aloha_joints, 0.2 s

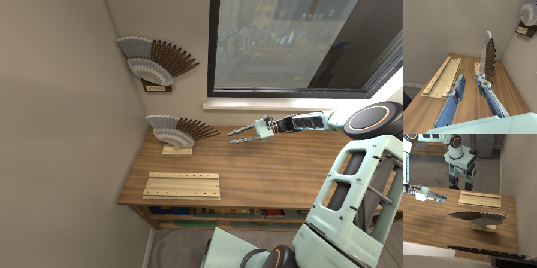R joints 21 57 28 83 38 80 -154, 500 212 231, -37 85 -37, 78 50 37, 30. Torso joints 424. Base. Head 24 45. Camera -6 168 737, 65 29 -71, 41 -91 0
[0.361, 0.987, 0.491, 1.453, 0.668, 1.388, -2.694, 0.22, 0.424, 0.000, 0.000, 0.000, 0.417, 0.784]

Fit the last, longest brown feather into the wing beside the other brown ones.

[0.361, 0.986, 0.492, 1.448, 0.663, 1.402, -2.690, 0.22, 0.424, 0.000, 0.000, 0.000, 0.416, 0.784]
